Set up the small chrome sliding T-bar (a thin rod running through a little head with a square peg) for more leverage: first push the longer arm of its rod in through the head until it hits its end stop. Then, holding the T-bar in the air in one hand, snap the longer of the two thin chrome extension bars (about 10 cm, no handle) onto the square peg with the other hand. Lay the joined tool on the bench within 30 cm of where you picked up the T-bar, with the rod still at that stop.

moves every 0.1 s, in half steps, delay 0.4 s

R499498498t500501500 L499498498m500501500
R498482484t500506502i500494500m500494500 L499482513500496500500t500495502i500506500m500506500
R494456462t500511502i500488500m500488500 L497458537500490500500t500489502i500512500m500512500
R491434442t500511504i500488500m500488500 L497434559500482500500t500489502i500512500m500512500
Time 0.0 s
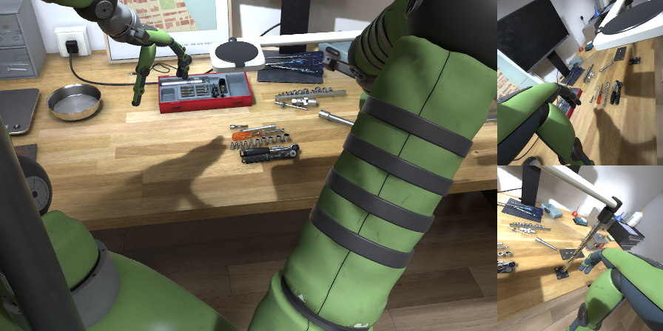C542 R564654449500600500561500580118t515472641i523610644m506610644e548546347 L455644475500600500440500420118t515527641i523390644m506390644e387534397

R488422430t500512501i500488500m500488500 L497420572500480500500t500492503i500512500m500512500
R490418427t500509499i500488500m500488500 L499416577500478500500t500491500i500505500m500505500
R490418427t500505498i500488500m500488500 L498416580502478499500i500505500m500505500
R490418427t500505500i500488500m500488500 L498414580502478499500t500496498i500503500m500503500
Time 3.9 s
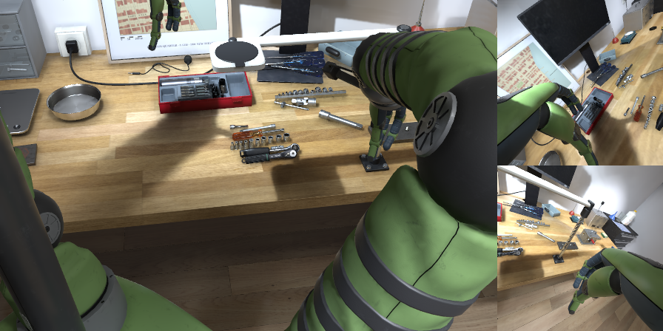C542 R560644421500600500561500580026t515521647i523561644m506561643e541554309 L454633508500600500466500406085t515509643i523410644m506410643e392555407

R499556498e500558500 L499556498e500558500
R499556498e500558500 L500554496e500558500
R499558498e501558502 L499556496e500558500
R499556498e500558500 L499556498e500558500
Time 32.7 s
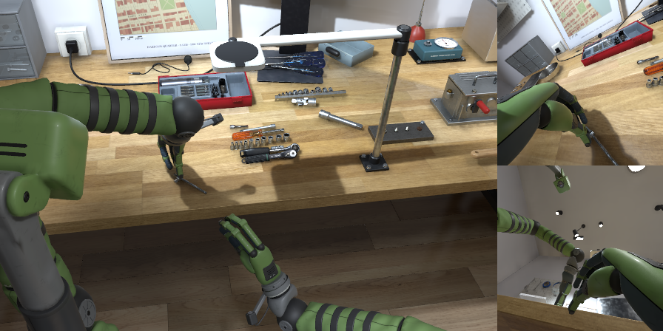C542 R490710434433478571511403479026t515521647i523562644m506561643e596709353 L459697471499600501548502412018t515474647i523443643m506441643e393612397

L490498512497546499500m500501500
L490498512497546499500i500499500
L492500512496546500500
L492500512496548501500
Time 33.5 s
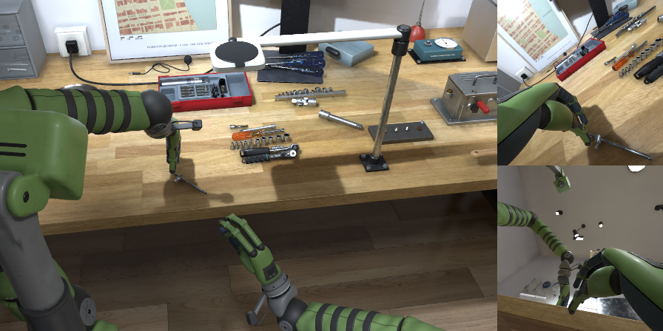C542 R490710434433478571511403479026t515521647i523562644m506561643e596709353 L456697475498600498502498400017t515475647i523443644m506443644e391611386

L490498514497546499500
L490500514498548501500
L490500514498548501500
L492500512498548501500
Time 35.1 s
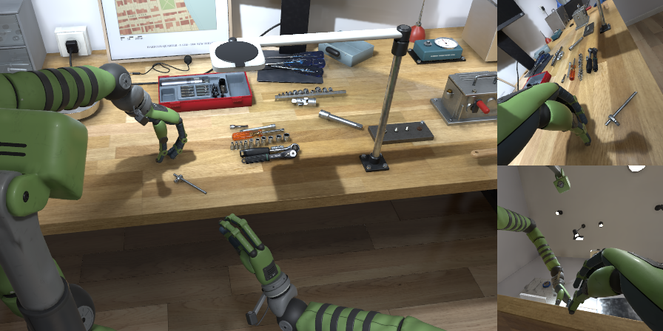C542 R490710434433478571510403479026t515521647i523562644m506561643e596709353 L451698483493600495419492443017t515475647i523442644m506443644e385614395

L508500488503470501500t500510500i500491500m500491500
L513498482504458500500t500514499i500486500m500486500
L514498482504452500500t500517499i500484500m500484500
L514498482504452500500t500517498i500483500m500483500
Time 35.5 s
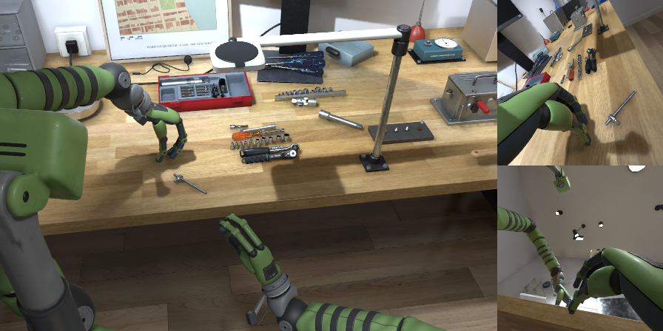C542 R490710434433478571510403479026t515521647i523562644m506561643e596709353 L451698483493600495418492444017t515475647i523442644m506443644e385614395

L514498482504452500500t500518497i500483500m500483500
L514498482504452500500t500517497i500483500m500483500
L514498482504450499500t500514501i500486500m500486500
L516498481506450498500t500510499
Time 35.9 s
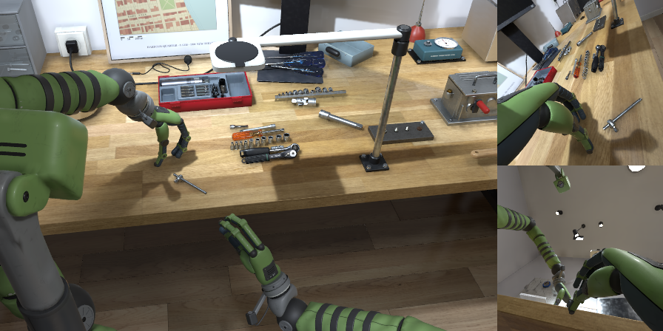C542 R490710434433478571510403479026t515521647i523562644m506561643e596709353 L453698480494600496433493427052t515492646i523425644m506426644e385613391

L516498481506450498500
L516500481504452500500
L514498482504452500500m500499500
L514500482504452500500
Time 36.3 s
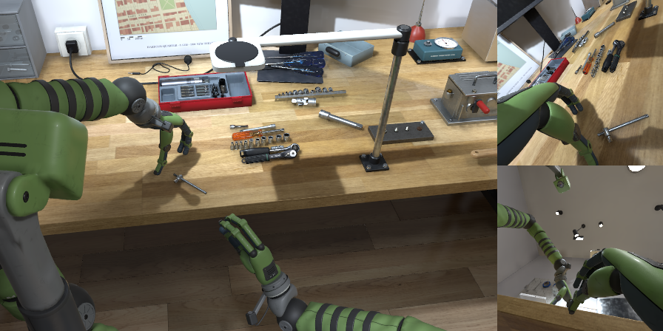C542 R490710434433478571511403479026t515521647i523562644m506561643e596709353 L455698478494600496451494413089t515510645i523406644m506407644e387613388

L514498482506450500500
L514498482506450500500t500501498
L515498484506450500500
L515498484504452499500
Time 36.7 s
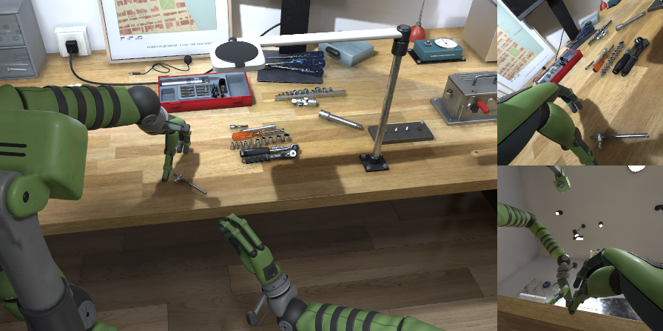C542 R490710434433478571511403479026t515521647i523562644m506561643e596709353 L458698475496600497476496403097t515515645i523403644m506403644e389612387

L515498484504452499500
L514498482504452500500
L514498482504452500500
L514498482504450500500
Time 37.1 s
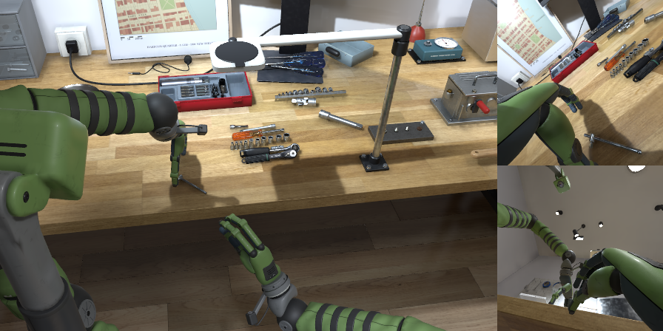C542 R490710434433478571511403479026t515521647i523562644m506561643e596709353 L460698473496600499506499400097t515515643i523403644m506403644e391612391

L514498482504450500500
L514500482504452500500
L514500482504452500500
L514500482504452500500
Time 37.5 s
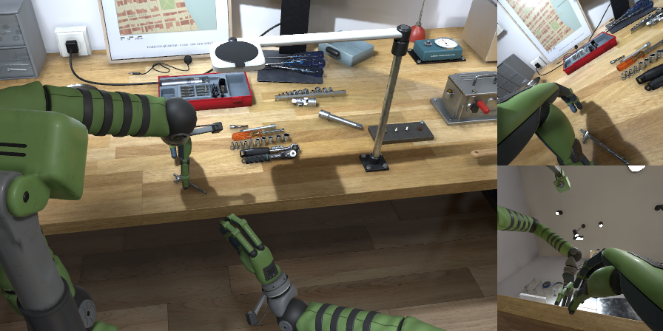C542 R490710434433478571511403479026t515521647i523562644m506561643e596709353 L463698470497600500529501404097t515515643i523403644m506403644e393612397

L514500482504452500500
L514498482504452500500e529524570
L513500482504454500500
L510506486503466501500
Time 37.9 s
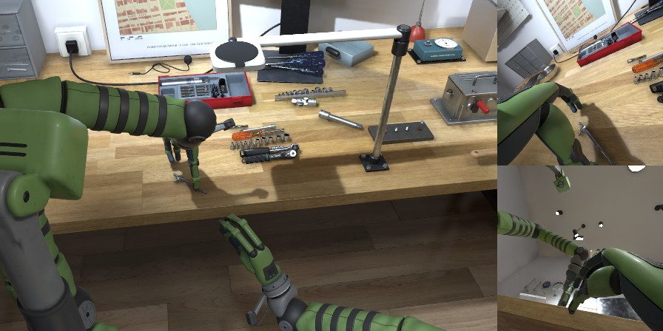C542 R490710434433478571510403479026t515521647i523562644m506561643e596709353 L465698468497600502554503416098t515515643i523403644m506403644e396614407

L505512492
L502516495
L499518498
L497514499
